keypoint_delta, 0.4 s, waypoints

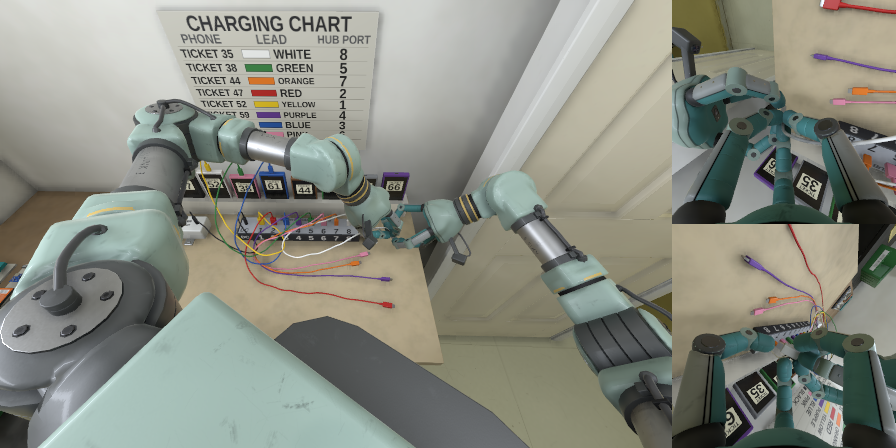R 136 491 365, -79 62 2, -62 -79 2, 24, tips 0 -20 132, 18 10 133, -17 10 132. L 118 464 363, 53 85 7, -72 49 -49, 0, tips 0 6 147, 7 -5 147, -8 -5 147. Base. Head 33 50. Camera 601, 0 77 64, 100 0 0

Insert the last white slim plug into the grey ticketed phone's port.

R532496500503503500498496500t500500500i500500500m499501501 L504458518486505513475512516t500490495i488508492m511507493 B500500500 E499500
